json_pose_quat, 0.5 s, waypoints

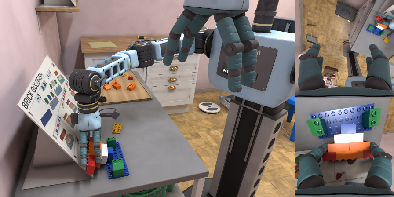R 625 -160 54, 2 10 -100, 46 88 9, 93, tips 17 -44 131, 19 65 130, -19 95 113, -19 -95 113. L 559 165 406, 0 0 -100, 0 -100 0, 112, tips 19 66 131, 19 -66 131, -19 -66 131, -19 66 131. Base. Camera 837 367 511, -56 -69 -45, -79 61 4
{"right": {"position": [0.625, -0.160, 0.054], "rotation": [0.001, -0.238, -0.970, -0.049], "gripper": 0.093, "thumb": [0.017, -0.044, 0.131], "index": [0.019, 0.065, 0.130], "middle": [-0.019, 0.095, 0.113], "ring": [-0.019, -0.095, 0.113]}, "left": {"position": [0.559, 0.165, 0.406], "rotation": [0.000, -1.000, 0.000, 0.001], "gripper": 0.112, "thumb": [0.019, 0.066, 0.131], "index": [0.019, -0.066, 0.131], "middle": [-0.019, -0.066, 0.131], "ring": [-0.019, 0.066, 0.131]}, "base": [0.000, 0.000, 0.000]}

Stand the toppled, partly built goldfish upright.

{"right": {"position": [0.622, -0.159, 0.069], "rotation": [-0.002, -0.233, -0.971, -0.048], "gripper": 0.078, "thumb": [0.020, -0.036, 0.130], "index": [0.019, 0.063, 0.132]}, "left": {"position": [0.559, 0.164, 0.406], "rotation": [0.000, -1.000, 0.000, 0.000]}}
